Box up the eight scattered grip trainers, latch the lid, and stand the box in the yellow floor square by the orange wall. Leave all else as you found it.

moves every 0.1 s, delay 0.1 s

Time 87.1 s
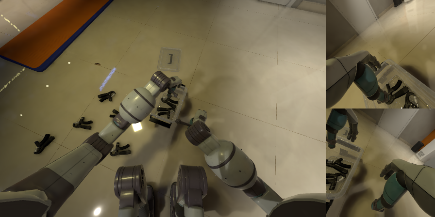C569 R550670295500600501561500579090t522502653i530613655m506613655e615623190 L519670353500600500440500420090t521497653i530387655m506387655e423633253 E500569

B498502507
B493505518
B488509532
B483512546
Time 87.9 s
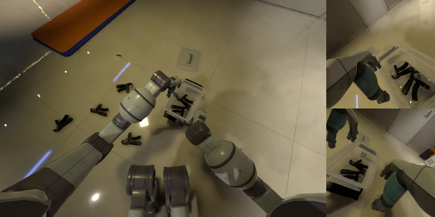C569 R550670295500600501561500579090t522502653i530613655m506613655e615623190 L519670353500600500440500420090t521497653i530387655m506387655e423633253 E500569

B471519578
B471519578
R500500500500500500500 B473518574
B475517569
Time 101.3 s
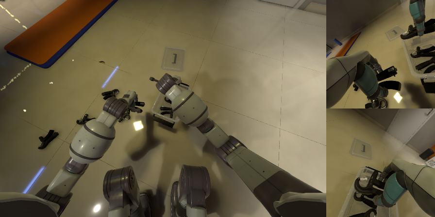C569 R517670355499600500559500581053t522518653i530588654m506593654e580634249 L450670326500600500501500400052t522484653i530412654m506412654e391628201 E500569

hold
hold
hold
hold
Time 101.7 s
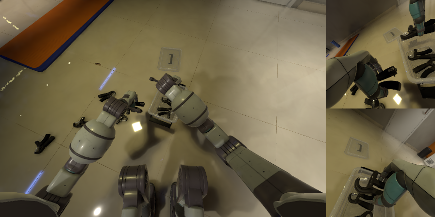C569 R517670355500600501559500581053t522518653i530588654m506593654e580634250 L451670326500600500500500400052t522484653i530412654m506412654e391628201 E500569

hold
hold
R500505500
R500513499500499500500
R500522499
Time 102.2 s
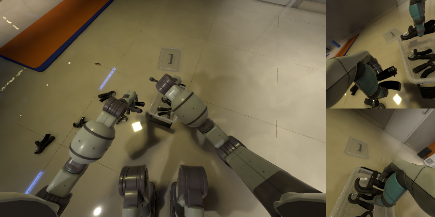C569 R517671355500600501559500581053t522518653i530588654m506593654e580634250 L451670326500600500500500400052t522484653i530412654m506412654e391628201 E500569

R500529499
R500537499e500502493
R500544499e500502494
R500546500
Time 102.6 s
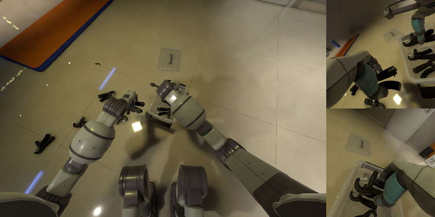C569 R517685355500600500558500581053t522518653i530588654m506593654e579635247 L451670326500600500500500400052t522484653i530412654m506412654e391628201 E500569

R499546500
R500541500501499500500
R500536500e496501498
R499529500e497500500
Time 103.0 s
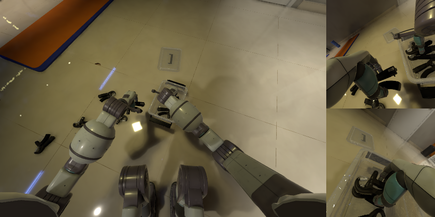C569 R517703355500600500558500582053t522518653i530588654m506593654e576636245 L451670326500600500500500400052t522484653i530412654m506412654e391628201 E500569

R500524501
R500517500
R500512500
R500506500t500526496m501491498
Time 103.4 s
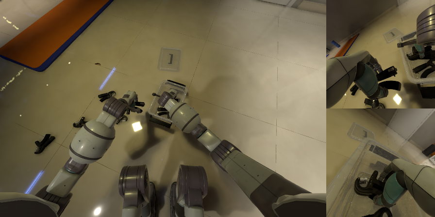C569 R517713355500600501558499582053t521518653i530588654m506593654e575636245 L451670326500600500500500400052t522484653i530412654m506412654e391628201 E500569

hold
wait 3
R499499500
R498499500
hold
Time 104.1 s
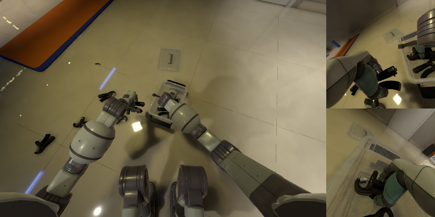C569 R517714355500600501558499582053t521518653i530588654m507594654e574637245 L451670326500600500500500400052t522484653i530412654m506412654e391628201 E500569

hold
hold
Rt501513499i499492499m500495499
R500498500t501500500i500499500m500499500
R500497500t500499500i500501500m500501500
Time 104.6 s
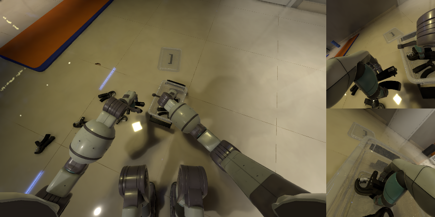C569 R517714355500600501558499582054t521517653i530589654m507594654e574637245 L451670326500600500500500400052t522484653i530412654m506412654e391628201 E500569

R500498500
Rt499500500i500501500m500502500
R500499500t500499500i500501500
R500493500t500496500i500505500m500505500
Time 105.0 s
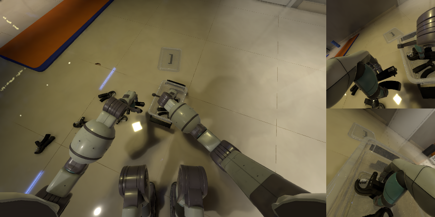C569 R516713355500600501558499582057t520515653i530590654m507595654e574637245 L451670326500600500500500400052t522484653i530412654m506412654e391628201 E500569

R500486500t501494500i500512500m500508500
R501476500t501492500i500515500m500510500e507499501
R501467500t501491500i500515500m499511500e509498502 L501499500
R501457500t500491500i500512500m499511500e509497503 L507499500
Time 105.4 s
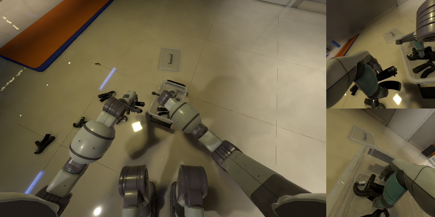C569 R517706355500600501558499582075t521509653i530603655m507605654e575636244 L451670326500600500500500400052t522484653i530412654m506412654e391628201 E500569

R500451499t500495500e508497504 L515499501
R500447500m500503500e507497506 L526500502
R502447500499500500500e507496508 L535499503
R512450500499498500500e514494507 L544499502
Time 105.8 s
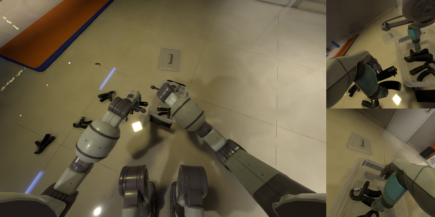C569 R517685355500600502558499582090t521502653i530612655m506613655e579635246 L458670326500600500500500400052t522484653i530412654m506412654e395630203 E500569

R524457500499496500500e525492504 L551499502
R538472502499493500500t500501500e538489498 L555499503
R547488502499491500500e547486492 L556499503m501511497
R548497502500490500500e548485489 L556499503500499500500
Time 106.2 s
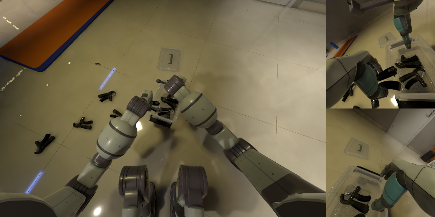C569 R528670355500600501552499586090t521502653i530613655m506613655e589632247 L479670327500600500501500400052t522484653i530412654m506412654e411637208 E500569

R544500501500491500500e543485488 L556500503e542510516
R537500501500493500500e535486490 L554507503e526505525
R530500501500494500500e529487492 L548516502e510501531
R522500501500496500500e521490494 L533532502e498499524
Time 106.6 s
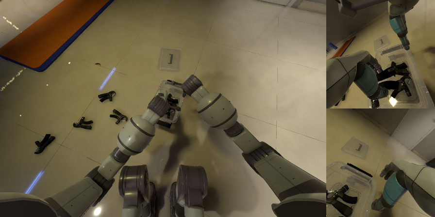C569 R545670355500600501541499591090t521503653i530613655m506613655e607626242 L502672329500600500502500400052t522485653i530412654m506412654e427641216 E500569

R516500501500497500500 L517546501500500500500e497499509
R508500500 L505554500e498500497
R503500500 L501553499e500500493
L499549499e501500494
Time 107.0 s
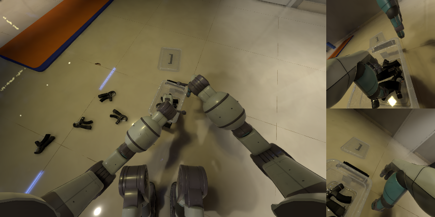C569 R550670356500600501537499593090t521503653i530613655m506613655e614623240 L509691329499600500502500400052t522485653i530413654m506412654e428641222 E500569

L499544499e502501495
L498536500e502501497
L498530499e502500497
L498523499e501500497
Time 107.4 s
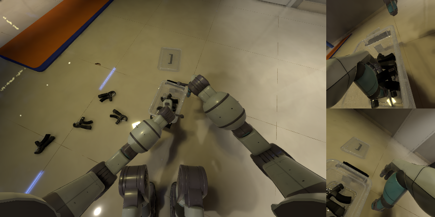C569 R551670356500600501538499593090t521503653i530613655m506613655e614623240 L509708329499600500501500400052t522484653i530412654m506412654e429641220 E500569

L498517498
L497509499
L498503499
hold
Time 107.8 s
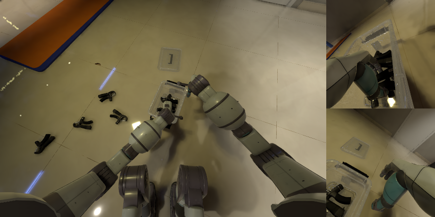C569 R551670356500600501538499593090t521503653i530613655m506613655e614623240 L509713329499600500501500400052t522484653i530412654m506412654e430641220 E500569

hold
L498500499t501486499i499508499m500506499
L498499499t501500500i500501500m500501500
Lt500501500i500499500m500499500
Lt500501500
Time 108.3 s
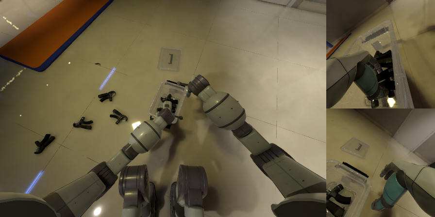C569 R551670356500600501538499593090t521503653i530613655m506613655e614623240 L509713329500600500501500400053t522485653i530411655m506411655e430641220 E500569

Lt500501500
L499498500i500500499m500500499
L499493500t500505500i500495500m500495500
L499486500t500506500i500486500m500488500
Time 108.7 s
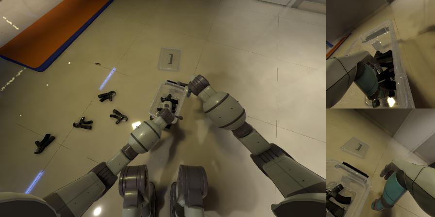C569 R551670356500600501538499593090t521503653i530613655m506613655e614623240 L509713329500600500502500400056t522487653i530410655m506410655e430641220 E500569

L500476500t500507500i500485500m500485500
L500467500t500508500i500486500m500486500e495499501
L500458500t500509500i500489500m499488500e494499503
L500452500i500492500e495499504
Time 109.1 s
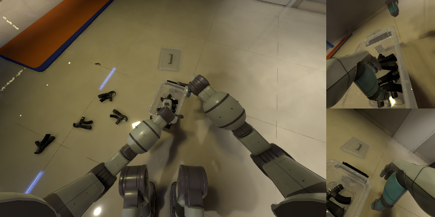C569 R551670356500600501538499593090t521503653i530613655m506613655e614623240 L509704329500600500502500400079t521494653i530395655m506395655e428641220 E500569

L501450500t500503500e498499505
L501452500t500499500e500499507
L500458500t500498500e501500508
L500464501t500497500e502500508
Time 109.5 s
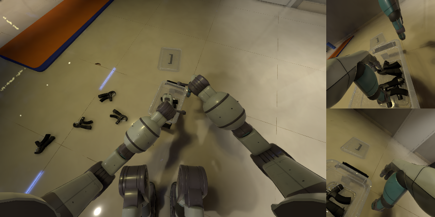C569 R551670356500600501538499593090t521503653i530613655m506613655e614623240 L509684329500600500502500400093t521500653i530387655m505387655e427641221 E500569

L501472500
L501478500
L500488500
L500495501
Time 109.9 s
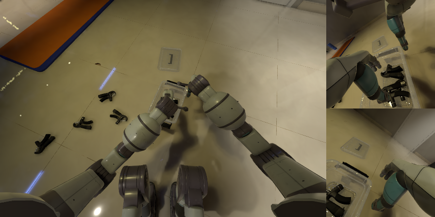C569 R551670356500600501538499593090t521503653i530613655m506613655e614623240 L509671329500600500502500400090t521498653i530387655m505387655e428641224 E500569

hold
hold
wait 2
L499500500
L498500500
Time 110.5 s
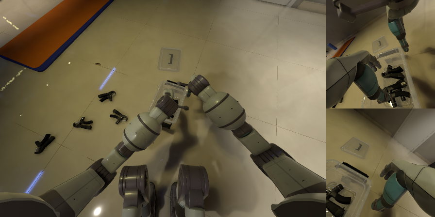C569 R551670356500600501538499593090t521503653i530613655m506613655e614623240 L509670329500600500502500400090t521498653i530387655m505387655e428641224 E500569

hold
hold
hold
B501501503
B505503512
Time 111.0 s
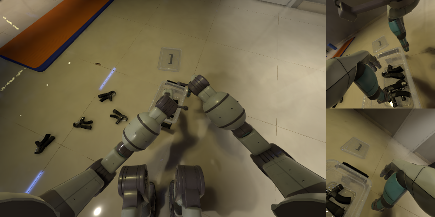C569 R551670356500600501538499593090t521503653i530613655m506613655e614623240 L509670329500600500502500400090t521498653i530387655m505387655e428641224 E500569

B511507526
L500501500 B518510540
B524514552
B528516562
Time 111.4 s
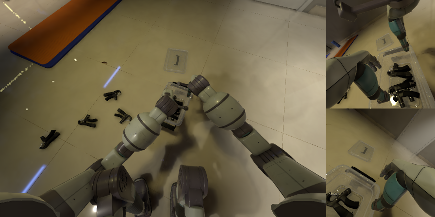C569 R550670356500600501538499593090t521503653i530613655m506613655e614623240 L509670329500600500502500400090t521498653i530387655m505387655e428641224 E500569

B531519570
B533521575
B534522578
B534521578
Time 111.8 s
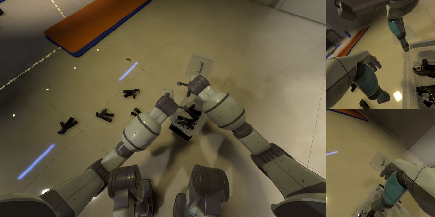C569 R550670356500600501538499593090t521503653i530613655m506613655e614623240 L509670329500600500502500400090t521498653i530387655m505387655e428641224 E500569

B534520576
L500500500 B532519572
B528518565
B524515555
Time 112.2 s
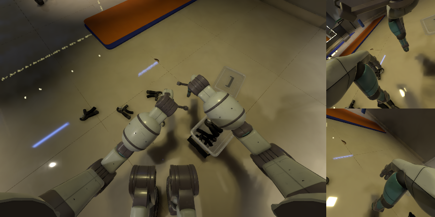C569 R551670356500600501538499593090t521503653i530613655m506613655e614623240 L509670329500600500502500400090t521498653i530387655m505387655e428641224 E500569

B519511543
B514507530
B507504516
hold
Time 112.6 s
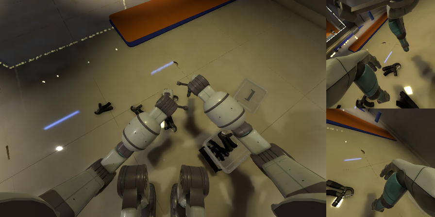C569 R551670355500600501538499593090t521503653i530613655m506613655e614623240 L509670329500600500502500400090t521498653i530387655m505387655e428640224 E500569

hold
R500500500500500501500
hold
hold
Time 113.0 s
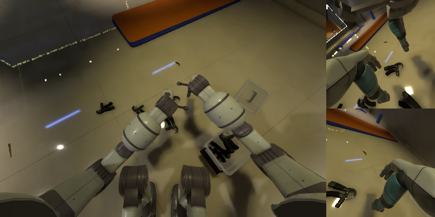C569 R550670356500600501538499593090t521503653i530613655m506613655e614623240 L509670329500600500502500400090t521498653i530387655m505387655e428641224 E500569

hold
R496504500 L494503500500502500500
R491509501 L487506499500505500500
R484516502 L478511499500509500500
R480520503 L472515498500512500500
